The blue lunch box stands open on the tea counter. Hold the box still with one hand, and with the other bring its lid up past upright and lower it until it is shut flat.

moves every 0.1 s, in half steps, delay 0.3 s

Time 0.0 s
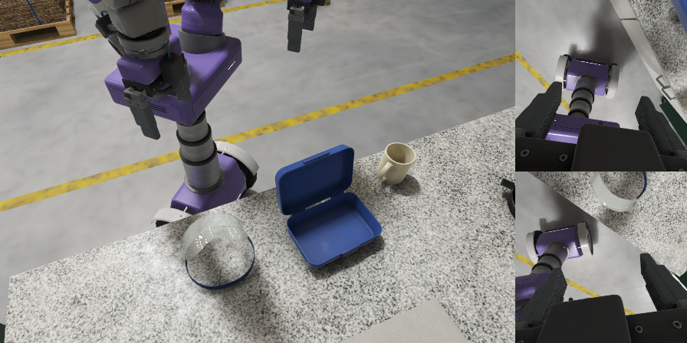C552 R460596357500600500460500408094e412529414 L526600428500600500460500408094e491536494

hold
R500504500 L500504500
R500512500e500512500 L500512500e500512500
R500524500e500526500 L500524500e500526500
R500536500e500538500 L500536500e500538500
R500544500e500542500 L500544500e500542500
R500554500e501542499 L500552500e500544500
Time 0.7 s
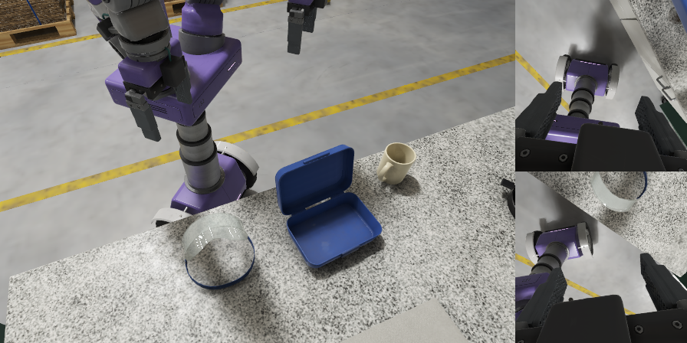C552 R460599358500600500460500408094e412531414 L526603428500600500460500408094e492538494

R500548500e501542499 L500548500e500542500
R500544500e500542500 L500546500e500542500
R500542500e500542500 L500542500e500542500
R500542500e500542500 L500540500e500542500
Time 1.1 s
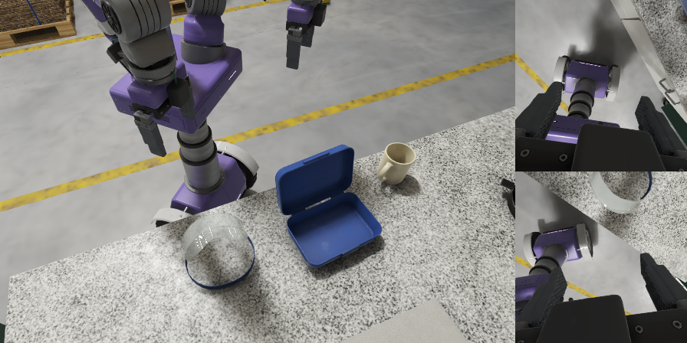C552 R460610357500600500460500408094e412541414 L526613428500600500460500408094e492548494

R500540500e500542500 L500540500e500542500
R500540500e500542500 L500542500e500542500
R500540500e500542500 L500542500e500542500
R500540500e500542500 L500540500e500542500
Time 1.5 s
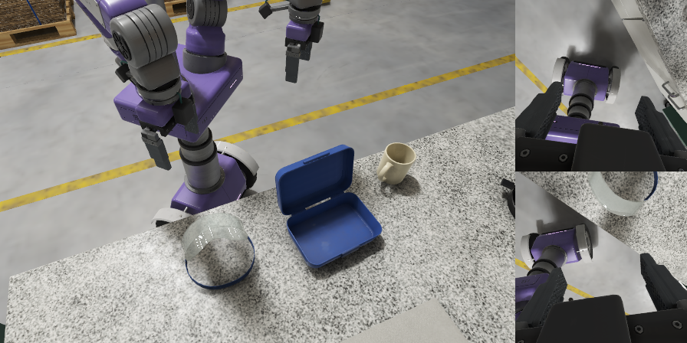C552 R460619357500600500460500408094e412550414 L526623428500600500460500408094e492557494

R500540500e500542500 L500540500e500542500
R500542500e500542500 L500542500e500542500
R500542500e500542500 L500542500e500542500
R500542500e500542500 L500540500e500542500
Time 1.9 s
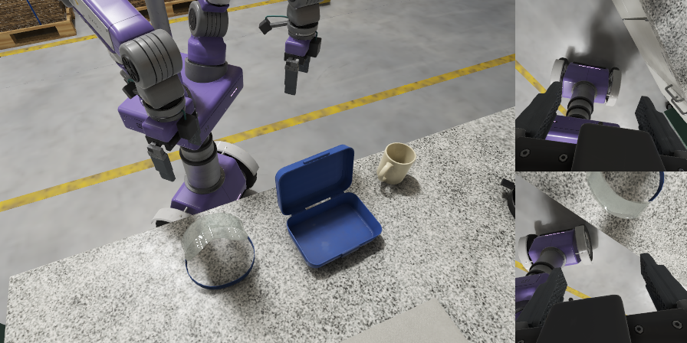C552 R460628357500600500460500408094e412559414 L526632428500600500460500408094e492566494

R500536500e500542500 L500534500e500542500
R500526500e499538501 L500526500e499538501
R500512500e499522501 L500514500
hold
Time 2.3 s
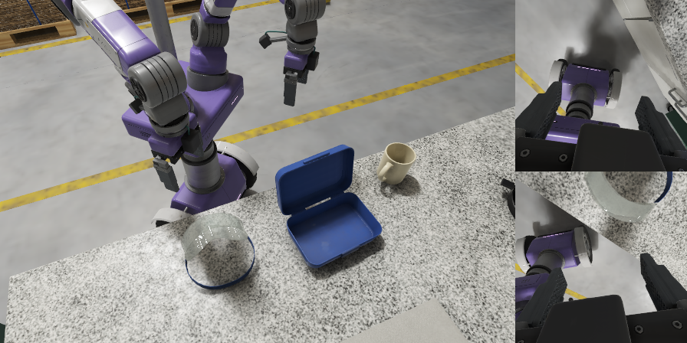C552 R460637357500600500460500408094e412569414 L526641428500600500460500408094e492575494

hold
hold
hold
R501502499500500500460 L501502499
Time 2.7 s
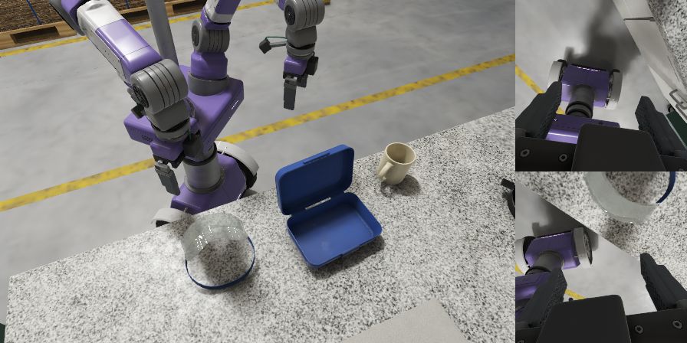C552 R460639357500600500460500408094e412571414 L526642428500600500460500408094e491578494

R514502491500496497460 L508504491496506496500
R528500482500492494460 L519506482488512492500
R541500473501490493500 L530508473481518488500
R550502467500488492466 L534512469478522485500
R552504464498486490500 L534512466477524484500
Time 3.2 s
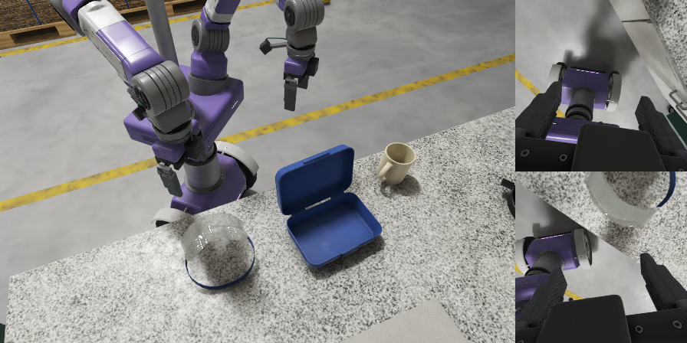C552 R463639355502600500463501407084e414572412 L528643426503600496456498410094e492578495

R555504464500486489500 L531512466477524484500
R554506465500484489500 L530512468477524484500
R554508465500484489500 L529512469477524484500
R554508465500484489500 L529510469477522484500
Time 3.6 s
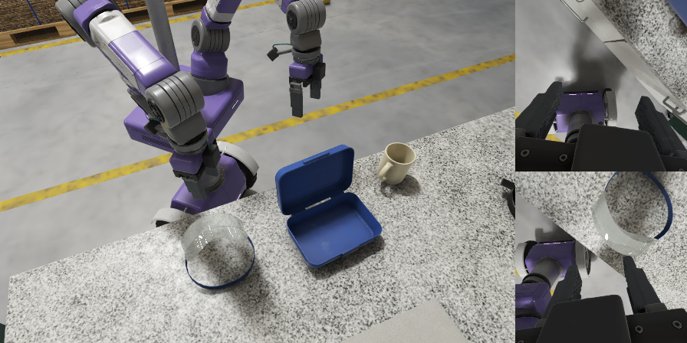C552 R475639348509600501473503404050e422574405 L535645419512597478441489420094e494578498

R554508468501482487500 L526510469477522484500
R553510470499482486500 L523512469477524484500
R551512471498484487500 L522512471477524484500
R549512474500482489500 L520512472478524485500
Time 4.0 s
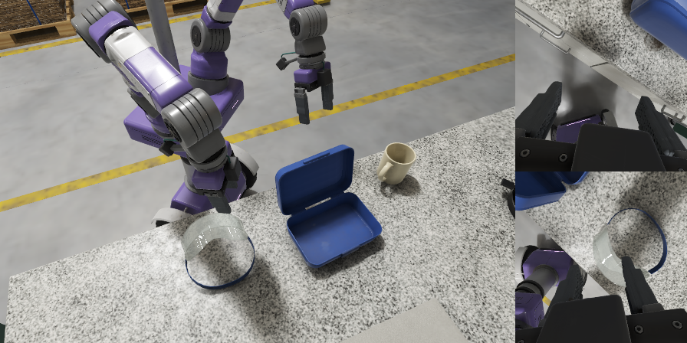C552 R487641341517598503486506401050e430579397 L541648412518589459426485434094e497579501

R546514477501482487500 L519512471478524485500
R543516477499484486500 L516512471477522484500
R540516480499482486500 L513512474477522484500
R538518483499482486500 L512512475477524484500
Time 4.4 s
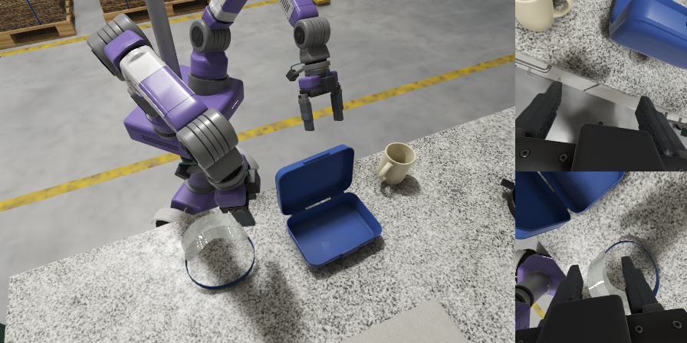C552 R498644335526596506500507400050e436585390 L546651405519579442413485452094e502582503

R536520484500484489500 L512512475477524484500
R533520487500484489500 L509512476477524484500
R532522489499482486500 L508512477477524484500
R529524492499482486500 L505512477478524485500
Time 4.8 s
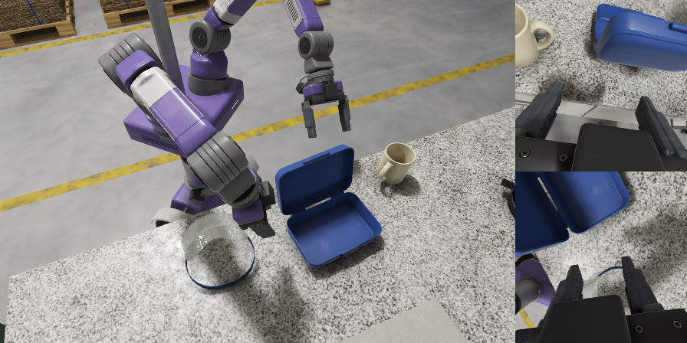C552 R506648331534594510514506401050e441591385 L549653400516565426405490471094e512588508

R527526495501482487500 L505512477478524485500
R525526496501482487500 L503512479477524484500
R521526498500484489500 L501512482475522485500
R518526501500484489500 L499510483477520487500
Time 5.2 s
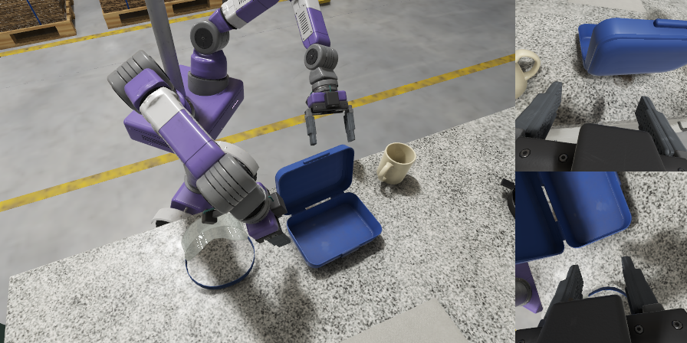C552 R513653330541590516528504404050e443597380 L550656395508550414401499490094e525602513

R514524502500486489500 L499510486481520488500
R509520502500490492500 L498510487485516489500
R506514503500492494500 L497508492488512492500
R501508501
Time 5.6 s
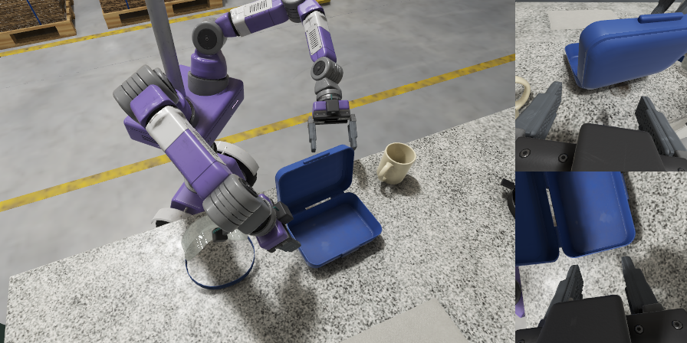C552 R517658329546586521540501408050e444602377 L550658391499535406401509505094e535623518

hold
R500500500
L500500500
R501504501 L501500496
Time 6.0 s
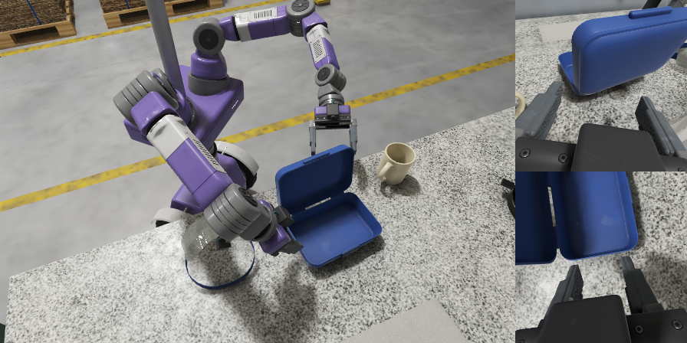C552 R517660330548585523543500410050e444603376 L550659390495531405401513510094e537631518

R507520504500498500500 L499504480501500501500
R514536505 L496508463504500501500
R517548505 L494508451506500503500
R516550506 L497508448506500503500
R510546507 L497508456
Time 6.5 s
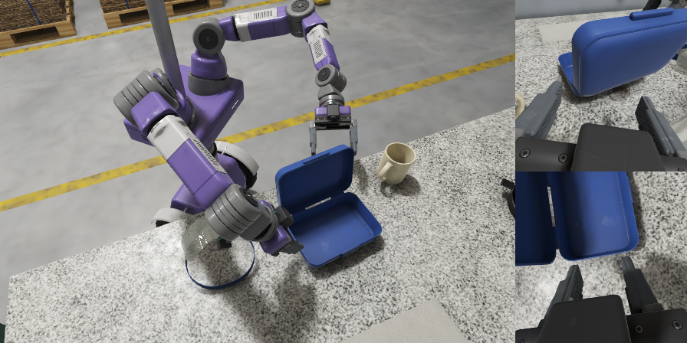C552 R519663331547585523544500410050e445604375 L549660387494531405401513510094e537630514

R506538503 L499504463
R501528501 L498502473
R501518501 L498502482
R500514500 L500500492
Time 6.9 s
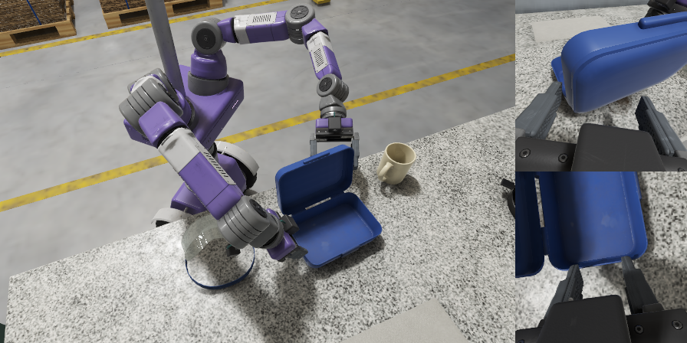C552 R521673332547585523544500410050e447607374 L549661377494534406401511510094e535631503

hold
L501502499
hold
hold
